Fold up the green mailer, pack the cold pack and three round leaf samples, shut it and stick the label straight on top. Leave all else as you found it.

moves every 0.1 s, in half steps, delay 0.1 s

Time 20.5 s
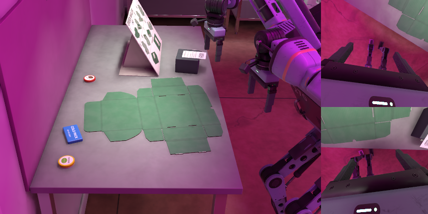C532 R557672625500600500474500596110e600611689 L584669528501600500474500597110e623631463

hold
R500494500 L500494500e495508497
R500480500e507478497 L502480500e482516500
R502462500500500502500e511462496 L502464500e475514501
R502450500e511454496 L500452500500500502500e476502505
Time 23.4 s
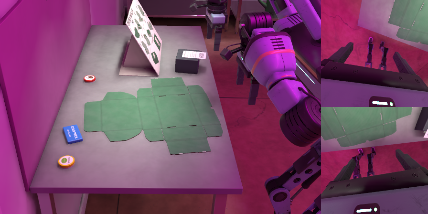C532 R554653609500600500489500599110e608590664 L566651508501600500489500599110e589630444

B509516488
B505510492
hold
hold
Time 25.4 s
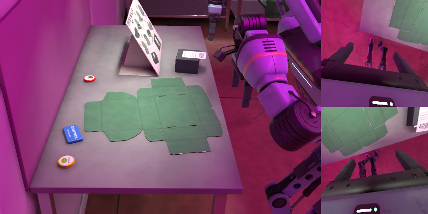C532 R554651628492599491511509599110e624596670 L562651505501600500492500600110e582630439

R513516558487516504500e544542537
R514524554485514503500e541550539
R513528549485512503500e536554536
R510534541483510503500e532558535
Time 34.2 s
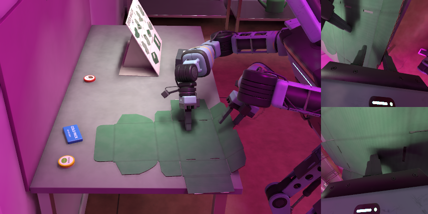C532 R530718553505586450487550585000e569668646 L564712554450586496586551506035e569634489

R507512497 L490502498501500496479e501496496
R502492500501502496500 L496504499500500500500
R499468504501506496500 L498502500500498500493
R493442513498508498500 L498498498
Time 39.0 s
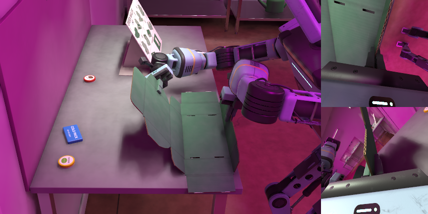C532 R502682565499505400416554504003e575685643 L566705551483598507599517502003e569634471

R556496507496496550500e538524534 L475516505496498491500
R560498504498496551500e542520537 L481512502497498493500
R563502502500496549500 L485510501499498496500
R556508503504496542500 L485510501498498498500
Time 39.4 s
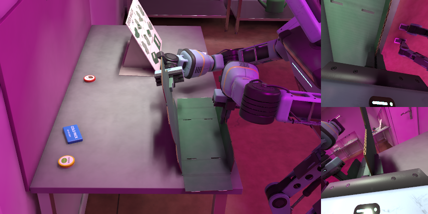C532 R513680567499499400401517501003e583692650 L562709552491600503600509501003e568637475

R538514502505498525500 L485512501498500500500
R518520500504498511500 L488512500496500501527
R509524498 L488510500495500503500
R504526499 L492508500
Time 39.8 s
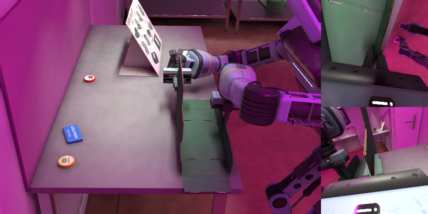C532 R520680567500498400400498500003e589695654 L561711552492600501600508501019e568639476

hold
hold
hold
L482492498498500508500
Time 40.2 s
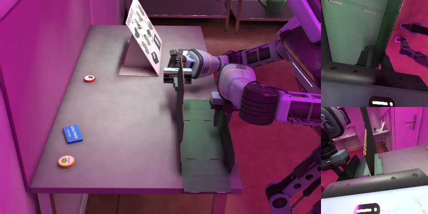C532 R520680567500498400400498500003e589695654 L560712552491600501600509501030e568639477

L465484499499500516500
L447486500499500524500e503476505
L429496500500500529500e503480507
L428518502500500522500
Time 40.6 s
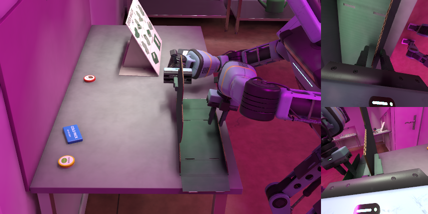C532 R520680567500498400400498500003e589695654 L553709552478598500598522500031e568636477

L438534502501500516500
L459534500
L470536496499498504500
L485524493
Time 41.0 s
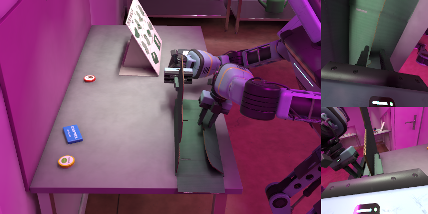C532 R521680567500498400400497500003e589695654 L545712553470595501595530500031e568637478

L496506487498498500500
L520486469498498498500
L547468450498498498509
L560474426e515464427
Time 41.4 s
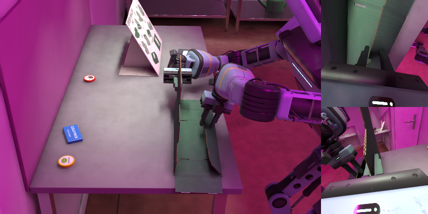C532 R520680567500499400400498500003e589695654 L548709549472596500596528501030e568636475

L556494405500500500509e522476411
L540510392e527492395
L525516385500500502500e536500391
L514520380499500504500e547506389
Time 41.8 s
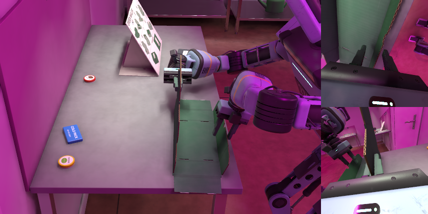C532 R520680567500499400400498500003e589695654 L559708528472596500596528501046e573631457

L505522385499500504500e554510393
L498524396
L491524413498500500500
L473520440498500498500
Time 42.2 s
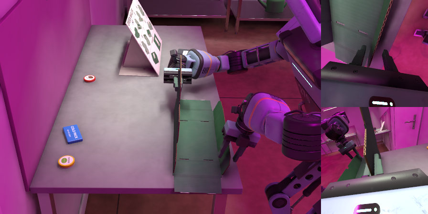C532 R520680567500499400400498500003e589695654 L560713504469595501595531501046e585634433

L458516467499500496500
L449510492499500494500
L447506508500500490500e481496523
L451502521501496484500
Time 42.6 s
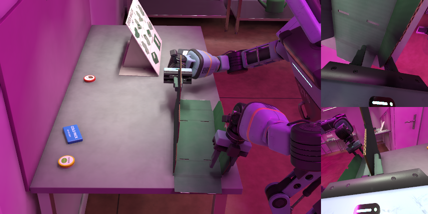C532 R520680567500499400400498500003e589695654 L551716498473596500596527501046e588636428

L457500532504490478495
L473498545515470476500
L491494553523450476483
L511492557527438479500e489508514
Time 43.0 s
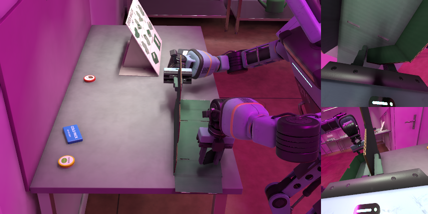C532 R520680567500499400400498500003e589695654 L544716505489599504598511518039e582637436

L524488566530430482477e495506507
L539488569530426482500e498510502
L551488569531426480466e500508498
L558494569529428479500
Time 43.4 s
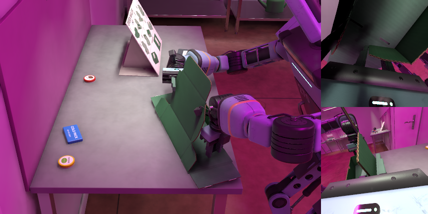C532 R519681568501499400400497499008e589695654 L551714518498598519577490563021e581639438

L559504553525434478500
L540506533520446484500
L518502512515460487500
L490498488513466486500
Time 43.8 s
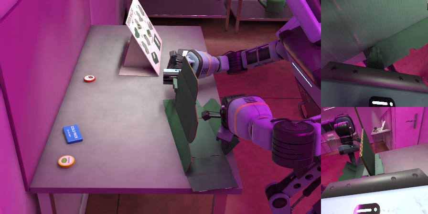C532 R520681567501499400400497499006e589695654 L561714527499595532544471585000e581642437

L468494467513464484500
L454494444514462482500e533508456
L454492434513464484500
L470494455508478489500
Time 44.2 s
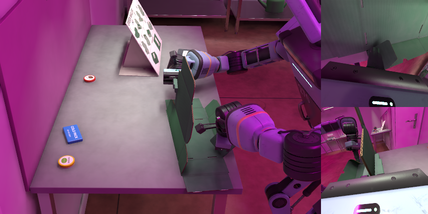C532 R520681567501499400400497499005e589696654 L554712519500591542511458590000e586644429

R500512500 L489498484503492496500
hold
hold
hold
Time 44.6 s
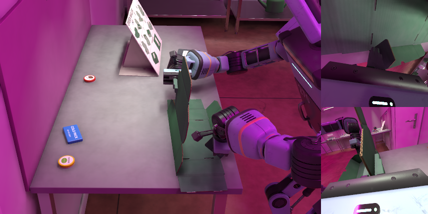C532 R520681567501499400400497499005e589696654 L551712515499589545504455589000e590645425

hold
L499502504
hold
hold
hold
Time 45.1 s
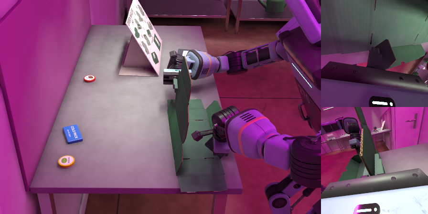C532 R520681567501499400400497499005e589696654 L551712515499589545504455589000e590645425

L473498464513496496500
L443496427527492495500
L426496410535494497500
L419496414537496499500
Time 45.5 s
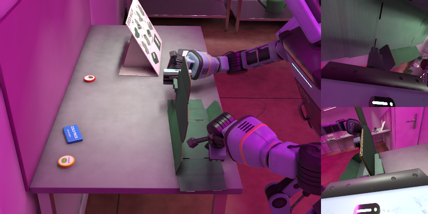C532 R520681567501499400400498499004e589696654 L546711508500585553501447585000e594649420

L411500427538494502500
L405504442540492502500e489548516
L412508480535500501500
L429506520524506501500
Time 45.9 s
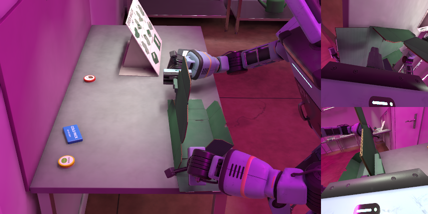C532 R520681567501499400400497499004e589696654 L526711492497566575497425566000e597660418

L478508547516506501500
L530506555510498502500
L561502561508486502500
L573498572510476502500e555496450
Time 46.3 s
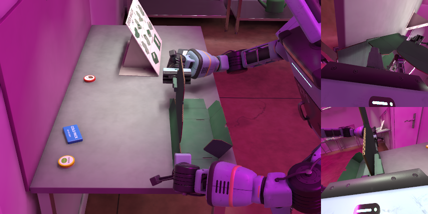C532 R519681569500500400400498500003e589695655 L520713496497555583498417555000e593666424

L565500593514466503500e542492464
L545502611513460505500e517496487
L518502595511466504500e491494506
L495496554509474504500e479484512
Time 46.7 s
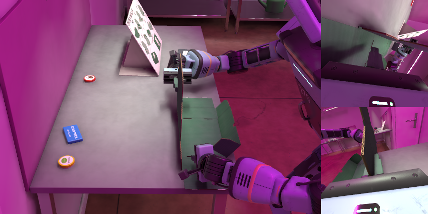C532 R520681568501499400400499499003e589695654 L532713511475549583486413547000e602665416

L486498540508480502500e468466518
L486496540508482502500
L480496539505482503500
L469500535504488503500
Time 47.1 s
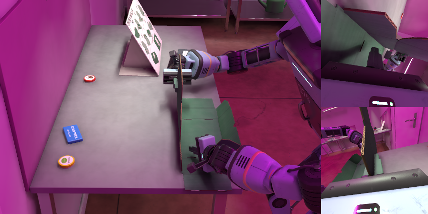C532 R520681567501499400400499499003e589695654 L530712522459544580480410539000e595658420

L462500527502494500500
L475502513
L496500501
L515502489
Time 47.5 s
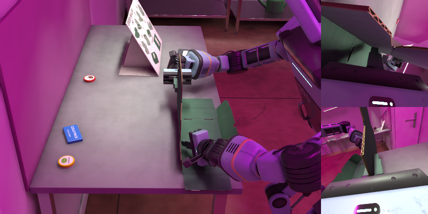C532 R520681567501499400400500499003e589695654 L524712528454542578479409536000e587652428

L527502479498504500500
L531500465496514499500
L534500454494520499500e570580445
L528502440494522501500e566564456
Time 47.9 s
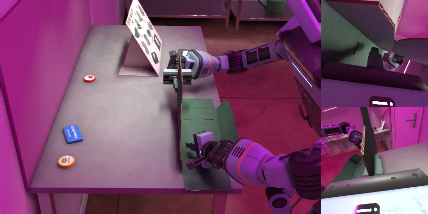C532 R520681567501499400400499499003e589695654 L528712525457543579480410537000e593657422

L518492440494530509500e555554470
L507486434493540517500
L500478427495544525510
L493468423498550538507
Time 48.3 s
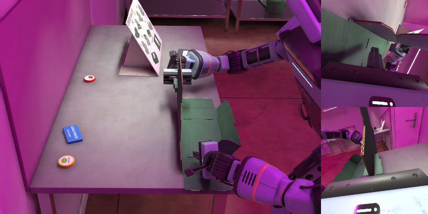C532 R520681567500499400400499500003e589695654 L533711512471545584492411545000e606668414

L486462426500552551504
L479456451508546561500
L476454475515538566505e484518517
L475454485517534569500
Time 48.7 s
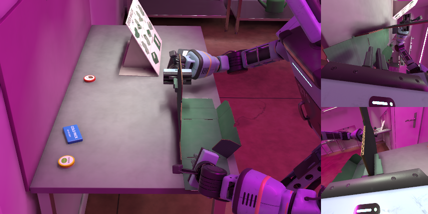C532 R520681567500499400400499500003e589695654 L531702495490538592542418538010e607673415

L472452486519532569506
L475458495521526569500e475538536
L477460504522520572505e478540536
L480464510522514574500e483538535
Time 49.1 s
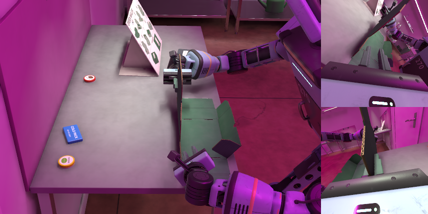C532 R520681567500499400400499500003e589695654 L526693493497522597580443516021e602679421

L481466515523508570506e484542540
L485476513520506555500e487534536
L488484508513504535500e489518524
L493490505507500518500e493508513
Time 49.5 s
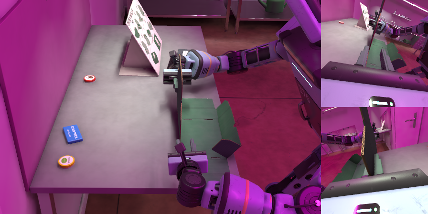C532 R520681567500499400400499500003e589695654 L521685495499503600600494501032e598687429

L498498502e500502502
L498500500500500500500
hold
hold
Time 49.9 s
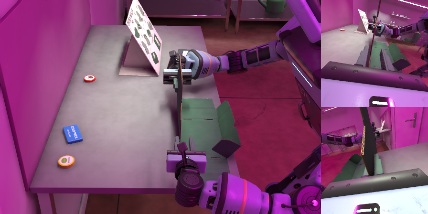C532 R520681567500499400400499500003e589695654 L521683496499500600600502501032e597688431

L500502500
hold
L496506497496498489500
L491512494491496474500
L486520489484494456500
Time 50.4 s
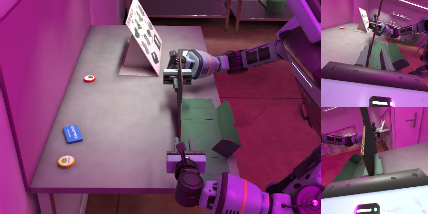C532 R520681567500499400400499500003e589695654 L520684495499502600600496502032e597687430

L480528486477490440491
L479534484473488431500
L479534484473488429485e478458498
L482536488475486430500e480462500
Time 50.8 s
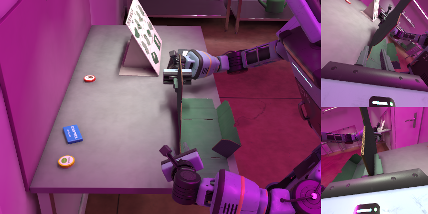C532 R520681567500499400400499500003e589695654 L517691492497520598588454513032e595682429

L487538493475480430480e484470501
L491544502475474432500e490478500
L493546507474470436490e492480498
L494552511474468436500e491482502
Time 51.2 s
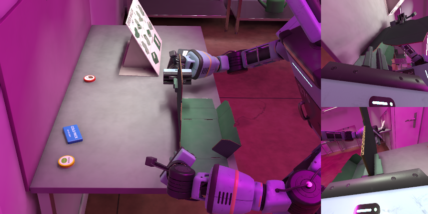C532 R520681567500499400400499500003e589695654 L514699492497540592550421536007e592675429

L496550511476468436494e486482507
L503544525482474449500
L512540541491482465500
L534526544498488481500
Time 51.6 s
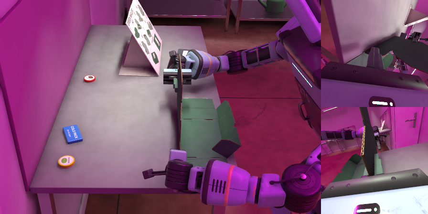C532 R520681567500499400400499500003e589695654 L514709496499555584506417555000e589672430

L560516535503492495500
L573506535506482501500
L570504547510470502500e567502440
L553502562512462502500
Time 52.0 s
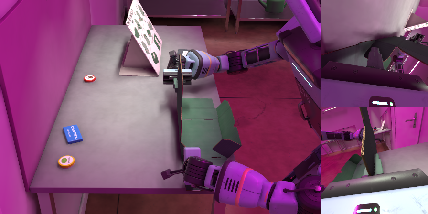C532 R520681567501499400400499499003e589695654 L525712504494554584497416554000e598675423

L530502573512458502500
L509498567512464502500
L492496549508476502500
L483498535506482501500
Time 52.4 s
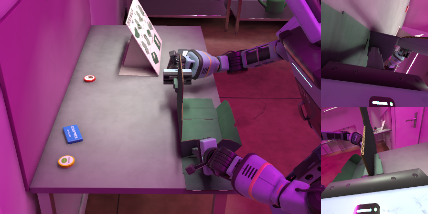C532 R520681567501499400400499499003e589695654 L533713519467546582483411543000e604673417

L480498529504484503500
L482500527504486503500
L480500529504488501500
L474500529502492500500
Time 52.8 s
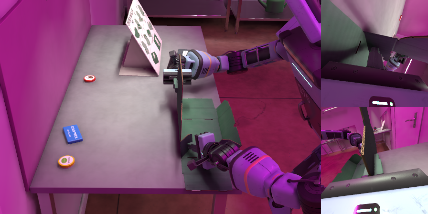C532 R520681567501499400400499499003e589695654 L530712525457543580480410538000e598670420

L467500524502494500500
L475500515
L491502504
L510502490498502500500
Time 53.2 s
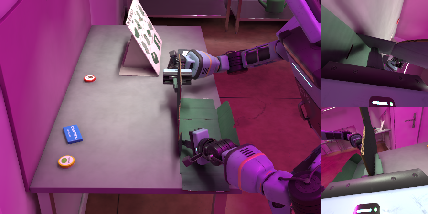C532 R520681567500499400400499500003e589695654 L525712529454542579479409536000e595673425

L527502479498504500500
L531502469498508500500
L525502468496512499500e519480477
L516500469496514499500e522502482
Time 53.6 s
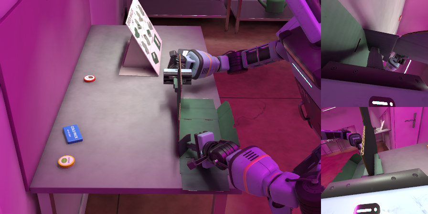C532 R520681567500499400400499500003e589695654 L530712525458543580481410539000e597670421

L518500471496516497500e528520483
L518500469496516499500e527520485
L512494460496524507500e531526488
L505486442495534517500e534538493
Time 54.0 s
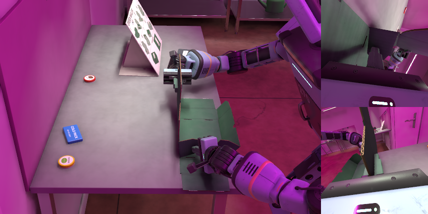C532 R520681567500499400400499500003e589696654 L534712518468546583486411543000e603672417

L502480431495542524510e527534495
L496472426497548534507
L490464427501550547508
L482458445507546558500
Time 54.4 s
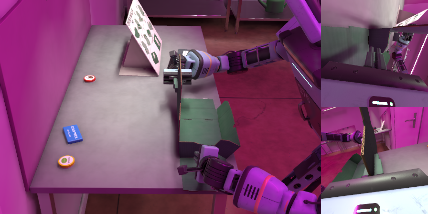C532 R520681567500499400400499500003e589695654 L533706503486543589520413545004e609678416

L478456469514538564506
L475454483517534567500
L474456487517532567506e472516529
L473456493519528569500e469514533
